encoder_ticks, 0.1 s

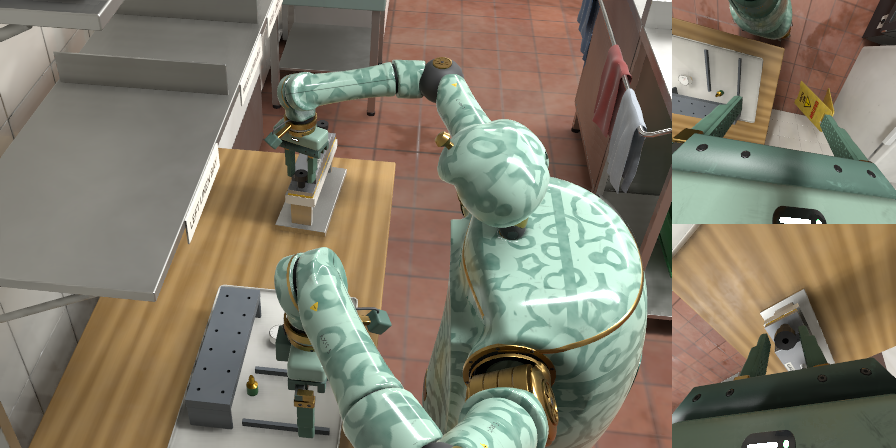R joints 115 76 -112 93 127 -103 159, 444 -487 166, 0 0 -100, 93 -36 0, 41. L joints 158 53 -121 126 164 -108 97, 323 230 352, 0 1 -100, 0 100 1, 110. Torso joints 352. Base. Camera 233 870 1221, 7 -75 -66, -99 -11 2
3355,2911,769,3104,3488,872,3859,41,3847,2650,671,3485,3917,821,3156,110,352,0,0,2048

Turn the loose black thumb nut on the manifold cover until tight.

3354,2910,771,3097,3495,871,3848,41,3846,2650,671,3485,3917,821,3156,110,353,0,0,2048
